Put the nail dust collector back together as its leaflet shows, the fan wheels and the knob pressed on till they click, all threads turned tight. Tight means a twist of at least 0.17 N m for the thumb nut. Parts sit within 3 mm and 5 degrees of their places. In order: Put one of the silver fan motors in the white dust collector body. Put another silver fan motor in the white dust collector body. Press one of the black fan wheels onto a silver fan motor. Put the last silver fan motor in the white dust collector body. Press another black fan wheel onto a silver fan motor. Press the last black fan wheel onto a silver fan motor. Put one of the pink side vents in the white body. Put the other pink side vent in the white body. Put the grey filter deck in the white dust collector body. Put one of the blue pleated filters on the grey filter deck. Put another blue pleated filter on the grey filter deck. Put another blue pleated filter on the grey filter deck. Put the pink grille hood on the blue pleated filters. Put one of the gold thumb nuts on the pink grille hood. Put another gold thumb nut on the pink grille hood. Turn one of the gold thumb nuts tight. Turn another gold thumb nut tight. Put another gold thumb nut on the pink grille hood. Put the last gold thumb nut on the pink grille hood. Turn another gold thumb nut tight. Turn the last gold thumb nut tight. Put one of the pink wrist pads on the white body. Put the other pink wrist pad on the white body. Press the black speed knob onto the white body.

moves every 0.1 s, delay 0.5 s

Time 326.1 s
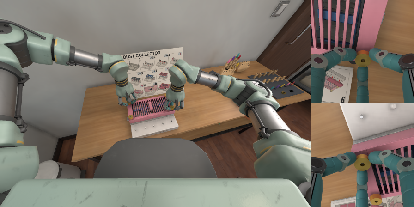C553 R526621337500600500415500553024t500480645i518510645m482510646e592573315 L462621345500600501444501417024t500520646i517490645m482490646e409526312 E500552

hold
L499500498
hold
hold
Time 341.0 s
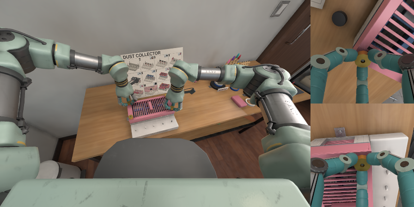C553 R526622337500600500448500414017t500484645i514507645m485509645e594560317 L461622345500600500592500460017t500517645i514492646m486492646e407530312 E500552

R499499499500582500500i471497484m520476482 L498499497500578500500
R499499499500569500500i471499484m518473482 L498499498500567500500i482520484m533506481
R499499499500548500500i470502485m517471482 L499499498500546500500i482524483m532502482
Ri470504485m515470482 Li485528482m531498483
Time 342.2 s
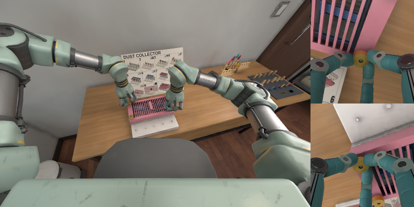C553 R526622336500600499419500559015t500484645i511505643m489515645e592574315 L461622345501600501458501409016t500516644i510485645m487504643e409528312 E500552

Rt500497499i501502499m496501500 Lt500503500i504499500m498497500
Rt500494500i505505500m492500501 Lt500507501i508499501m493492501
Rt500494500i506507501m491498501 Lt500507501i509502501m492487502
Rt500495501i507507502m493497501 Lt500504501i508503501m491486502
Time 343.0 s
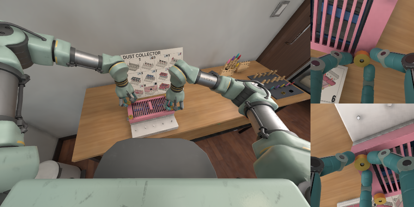C553 R526621336500600500419500559030t500477646i519510645m482517646e592574315 L461621345500600501458501409031t500524645i517482646m478497645e409527312 E500552

L500498499500457500500e501502501
L500498499500439500500
L500499498500429499500
L500499498500426499500
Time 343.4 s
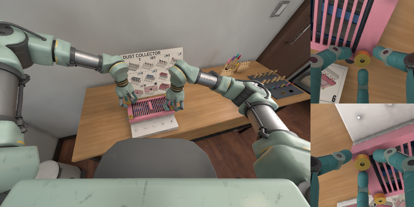C553 R526621336500600500419500559036t500474646i523513647m478514647e592574315 L461621345500600501458501409037t500526646i522486646m476487646e409527312 E500552

L500499498500428499500t500497500i497502500m503501500
L500499499500443500500t500492500i494505500m507503500
L500499499500461500500t500493497i491506496m510505496
Lt500498500i498501500m502501500
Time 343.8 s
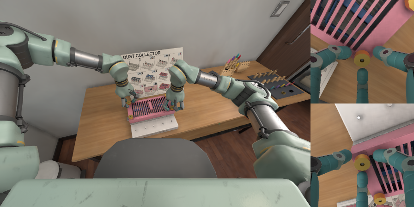C553 R526621336500600500419500559036t500474646i523513647m478513646e592574315 L461621345500600500506501400037t500526646i522486646m477487646e409528312 E500552

Lt500497501i501499501m502502501
Lt500499502i502498502m497498502
Lt500496501
Lt500492496i488507494m511507494
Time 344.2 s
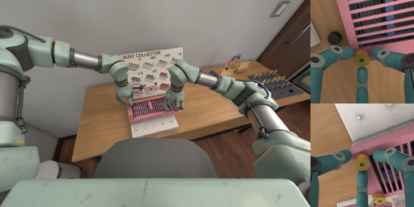C553 R526621336500600500419500559036t500474646i523513647m478513646e592574315 L461621345500600500564500423024t500520646i518490646m483490646e408529312 E500552

Lt500481489i474516483m526515483
L500499499500501500500t500472480i465521471m535521471
L501499499500508500500t500473482i467520473m533519473
L501500499501516500500m531519474
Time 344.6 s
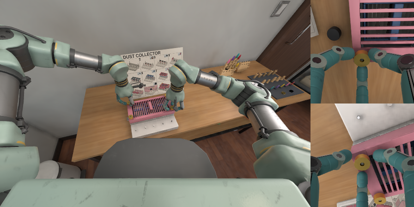C553 R526621336500600500419500559036t500474646i523513647m478513646e592574315 L461621345500600500570500429025t500518647i519489647m482489647e408530312 E500552

L501500499501526500500i469520474
L500500499501533500500m532519474
L500500499500538501500i471522475
L500500498500540501500
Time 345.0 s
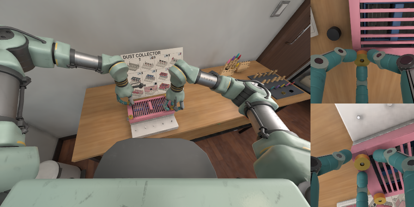C553 R526621336500600500419500559036t500474646i523513647m478513646e592574315 L461622345500600500569500428017t500516645i514490645m487491645e408530312 E500552

L499500498500541501500i475525476m536515473
L498500498500541500500i478527477m538512473
L497499498500541500500i480528477m539510472
L498499499500539500500i479529477m539509473e504497501
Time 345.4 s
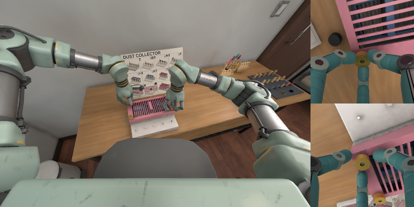C553 R526621336500600500419500559036t500474646i523513647m478513646e592574315 L462622345500600501546501411017t500516645i510487644m484495645e408529312 E500552

L501499499500530500500i478532475m536506475
Lt499474483i478533474m535503477
Lt499474483i479535474m535501477
Lt499474483i480536474m536500477
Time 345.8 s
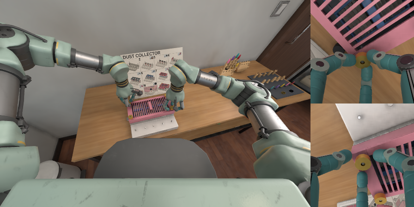C553 R526621336500600500419500559036t500474646i523513647m477513646e592574315 L461622345500600501507501400016t500515645i510486644m484500644e408528312 E500552

Lt499474483i481538473m536499477
Lt499474483m536498478
Lt499479488i479530477m530500483
L501497499t500493497i493512495m509501496
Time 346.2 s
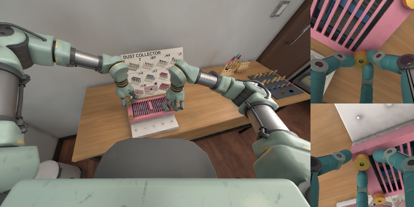C553 R526621336500600500419500559036t500474646i523513647m477513646e592574315 L461622345500600500482500402016t500515644i508484644m485502643e409527312 E500552

Lt500501500i501500500m499500500
L501496499t500502500i503500500m499499500
Lt500503500i504499501m499497500
Lt500503499i504499500m498497499
Lt500507500i509501501m494492501
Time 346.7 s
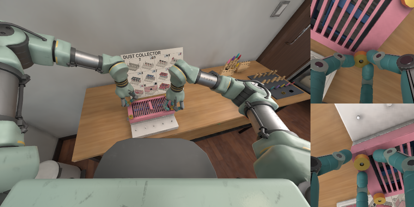C553 R526621337500600500419500559036t500474646i523513647m477513646e592574315 L461622345500600500481500402017t500516645i508484644m484502643e409527312 E500552

Lt500506501i510503502m493490502
L500499499i509503502m497488503
R500498499 L500498499t500502501m500492502
R500491499500499500500 L500492499500498500500i503501501
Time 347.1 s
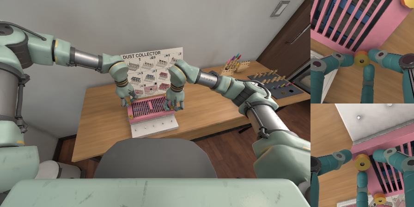C553 R526621336500600500419500559036t500474646i523513647m477513646e592574315 L462621345500600501480501402024t500519645i511483644m481501644e409527312 E500552

R500483499500497499500t500495500i504502500m496502500 L500485499500495500500t500506501i506498501m496496501
R497474498501491499500t500487500i511506500m489506500 L500478499501485500500t500514500i513494500m489493500
R493470496501486498500t500480500i517510500m482510500 L500474498501474501500t500521500i519490500m482489500
R485471493501480497500t500477500i520512500m479512500 L500471498501463501500t500522500i520489500m480488500
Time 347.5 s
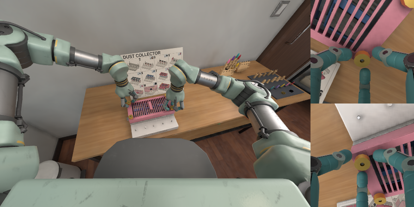C553 R526621336500600500419500559036t500474646i523513647m477513646e592574315 L462621345500600501480501402035t500525646i521486646m477488646e409527312 E500552

R477475491500476496500m485509500 L501469498501456501500t500515500
R470483489500473495500 L501469498502452500500
R467490488500472495500 L501469499502450500500
R466495487500472495500 L501470498502450500500
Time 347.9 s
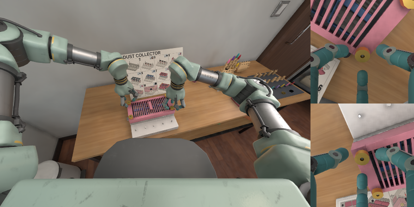C553 R525615336501600500416500554058t500462647i532519647m468518647e591569317 L461616345500600501491501400060t500539646i532481647m468481647e409524311 E500552

R466497487499472495500i501500500 L502470499502449500500e504483495
R466498486499473495500 L503471498502449500500
R467498486499474495500 L504472498502449500500
R469499486499476496500 L506474498503450500500
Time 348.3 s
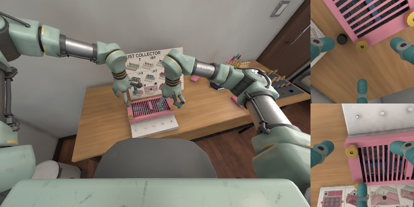C553 R518610334505600501405504530091t500446647i546527647m454527647e583562321 L462608345499600502537502407091t500553646i546473647m454473647e408519309 E500552

R473499487499479496500 L507475498503451500500
R478500488499483497500 L510480497503455500500
R483501489499486497500 L511484498503460499500
R488505491499489498500 L510493499502464499500
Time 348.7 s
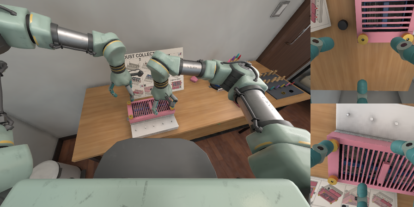C553 R508609330510600502400509503091t500446647i547527647m454527647e572558324 L462600345497600503578504438091t500554646i546473647m453473647e409514307 E500552

R492507493499491499500 L507501502502465499500
R496506495499494499500 L501508506503461499500
L495512509503457499500
R500501498 L490513510504453499500
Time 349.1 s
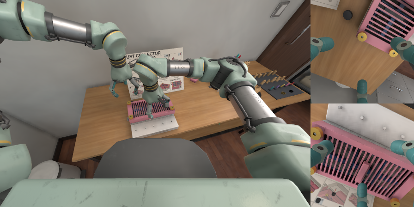C553 R501610327513599504402513483091t500446647i547527647m454527647e563555325 L465593344496600504598505481091t500554646i546473647m453473647e411511306 E500552

L487513511504451499500e498510504
L485513510504450499500
L485513511505450499500
L484513511505450498500
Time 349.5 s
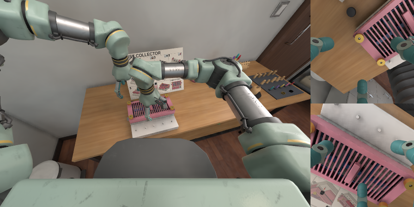C553 R499612325514599504404515475091t500446647i547527647m454527647e560556325 L465595346495600505598504519091t500554646i546473647m453473647e412512307 E500552

L484513511505449498500
L483513511505449498500
L483513511505449498500
L483513511506450498500
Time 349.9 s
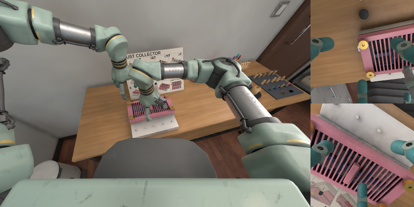C553 R499612325514599504404515475091t500446647i547527647m454527647e560556325 L461599349493600506577501564091t500554646i546473647m453473647e411515308 E500552

L482514511506450497500
L482514511506450497500
L481514512506449497500
L481515512506450497500e496515503
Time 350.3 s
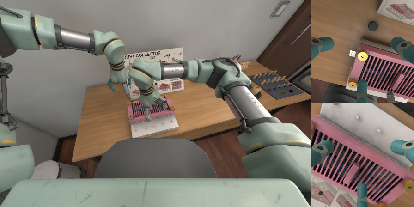C553 R499612325514599504404515475091t500446647i547527647m454527647e560556325 L456603353492599507534496594091t500554646i546473647m453473647e409518309 E500552

L481515513506451497500
L482514512506455497500
L483513511506460497500
L487509509505468498500
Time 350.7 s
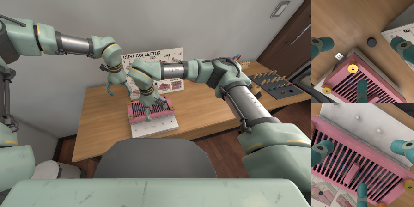C553 R499612325514599504404515475091t500446647i547527647m454527647e560556325 L450608357491599508484490598091t500554646i546473647m453473647e406523309 E500552

L490507506503477499500
L495504503502486499500
hold
hold
